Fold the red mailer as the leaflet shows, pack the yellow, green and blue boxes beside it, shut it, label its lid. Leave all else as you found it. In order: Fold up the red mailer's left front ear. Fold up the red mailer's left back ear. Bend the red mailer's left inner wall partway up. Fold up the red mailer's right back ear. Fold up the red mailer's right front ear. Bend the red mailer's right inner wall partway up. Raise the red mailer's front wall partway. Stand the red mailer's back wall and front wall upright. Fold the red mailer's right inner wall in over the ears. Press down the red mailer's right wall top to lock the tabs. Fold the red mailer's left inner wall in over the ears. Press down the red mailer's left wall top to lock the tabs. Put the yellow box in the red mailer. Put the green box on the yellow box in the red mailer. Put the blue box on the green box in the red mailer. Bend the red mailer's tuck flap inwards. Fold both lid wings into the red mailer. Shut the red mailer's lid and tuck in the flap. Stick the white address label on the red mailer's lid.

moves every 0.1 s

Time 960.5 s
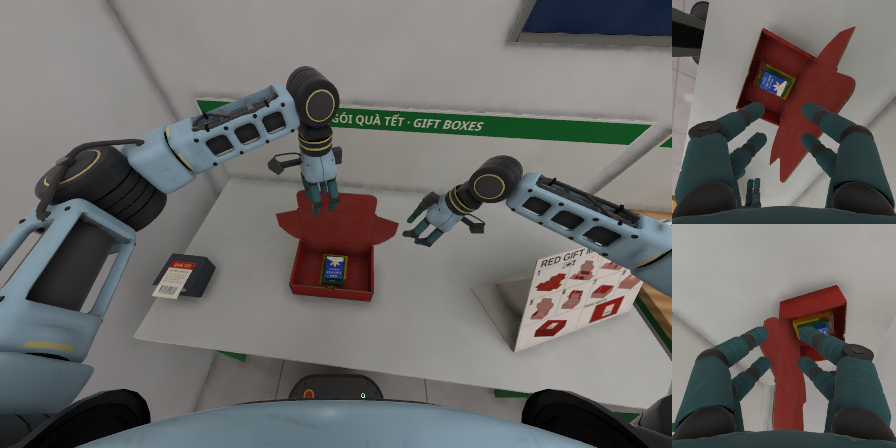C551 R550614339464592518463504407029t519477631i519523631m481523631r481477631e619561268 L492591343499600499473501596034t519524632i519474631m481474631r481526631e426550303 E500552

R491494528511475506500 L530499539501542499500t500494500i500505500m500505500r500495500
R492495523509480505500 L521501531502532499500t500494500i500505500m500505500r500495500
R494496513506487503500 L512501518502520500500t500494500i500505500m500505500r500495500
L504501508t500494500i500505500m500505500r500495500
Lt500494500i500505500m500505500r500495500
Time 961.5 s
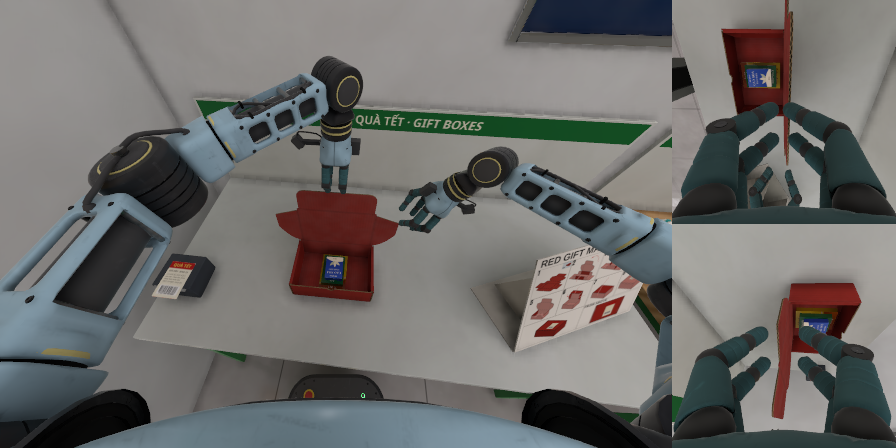C551 R548613346455588518484512402029t519477631i519523631m481523631r481477631e616563273 L500591353500600500510500600002t519506631i519488631m481488631r481512631e441547304 E500552

L498500499i500505500m500505500r500495500
Li500505500m500505500r500495500
Li500505500m500505500r500495500
Lm500503500r500497500
Lt500491495i500513493m500512494r500488494
Lt500495498i500506497m500505498r500495498
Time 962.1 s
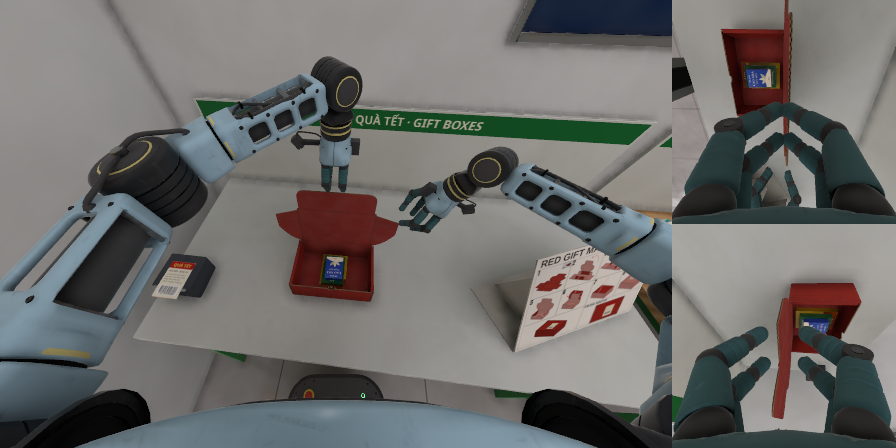C551 R548613346455588518484512402029t519477631i519523631m481523631r481477631e616563273 L500591353500600500510500600000t519504631i519492631m481494631r481506631e441547305 E500552

Lt500496498m500504498r500496498
L499502499500500499500
L500506501i500505498
L501510502t500497499
L501512501
L500511500i500504498
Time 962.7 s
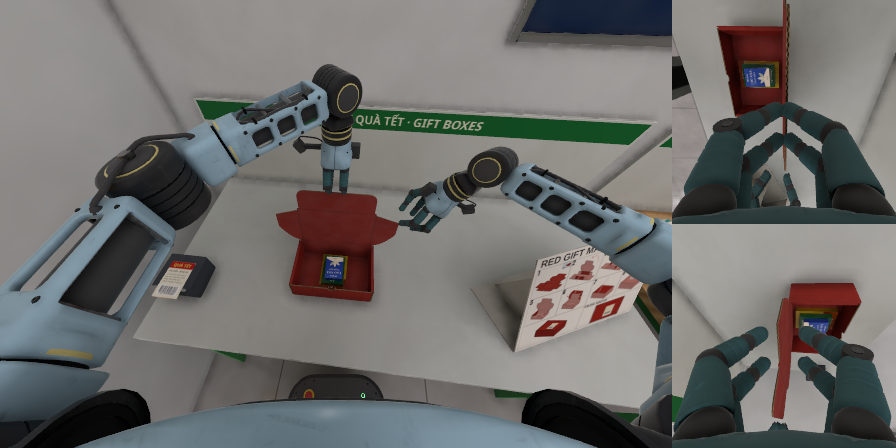C551 R548613346455588518484512402029t519477631i519523631m481523631r481477631e616563273 L500595354500600500510500600000t519505631i519492631m481494631r481506631e442549305 E500552

L499509499t500497498
L498506493m500503498r500497498
L497504484t500498498
L496503479t500494497i500512494m500511494r500489494
L497504482t500482489i500529481m500527482r500473482
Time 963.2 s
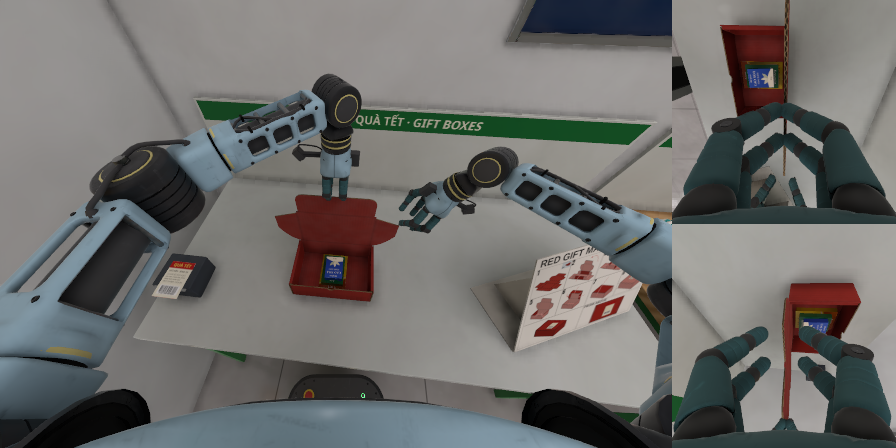C551 R548613346455588518484512402029t519477631i519523631m481523631r481477631e616563273 L500597350500600501510499600000t519503630i519492631m481494630r481506630e439551305 E500552

R499500500 L497506484t500473481i500541466m500539467r500461467
L497508483t500473480i500541464m500539465r500461465
L497512476t500474481i500541465m500539466r500462466e484506498
L496518469t500476485i500538471m500535472r500466472
L496524468t500479488i500534476m500531478r500469478
